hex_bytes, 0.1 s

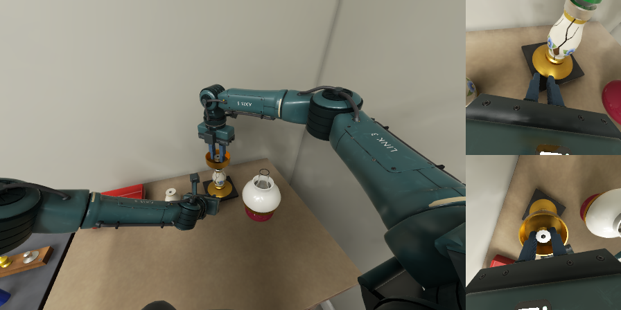R -53 362 491, 1 100 0, 88 -1 -47, 27. L -84 506 430, 16 60 78, 98 0 -21, 15. Base. Camera 533, 0 59 81, 100 0 0

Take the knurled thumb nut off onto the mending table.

8008027F77FD7F355CDAF800800800800800800DBF800800800
